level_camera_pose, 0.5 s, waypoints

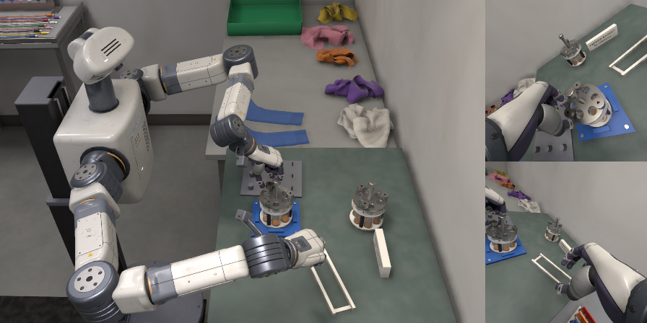R 93 887 704, 1 95 31, 84 -18 51, 38, tips 14 20 125, 24 73 125, 6 73 125, -10 40 66, -22 39 60. L 38 956 1023, 0 100 0, -99 0 -17, 13, tips 13 -27 125, 17 -66 126, 7 -45 71, -10 -41 64, -22 -40 58. Camera 1069, -3 65 76, 100 4 0
R523722426501595531584482551038t500500500i500500500m500500500r500500500l500500500 L509739506500600500401500483013t500500500i500500500m500500500r500500500l500500500

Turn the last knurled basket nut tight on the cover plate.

Rm500501500l501501499 L509739506500600501401500484000t501488497i499513497m500500499
